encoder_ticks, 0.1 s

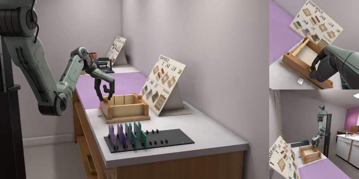R joints -104 25 100 -33 -102 47, 34 593 102, 0 0 -100, 73 68 0, 10, tips 17 35 149, 22 75 150, 9 54 84, -14 50 75. Torso joints 686. Base. Camera 984 -833 559, -46 85 -24, 88 48 -1
865,2334,3182,1676,884,2587,10,17,35,149,22,75,150,9,54,84,-14,50,75,686,0,0,2048

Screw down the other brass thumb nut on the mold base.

865,2335,3180,1676,884,2587,14,20,31,149,21,79,150,9,54,83,-14,50,74,686,0,0,2048
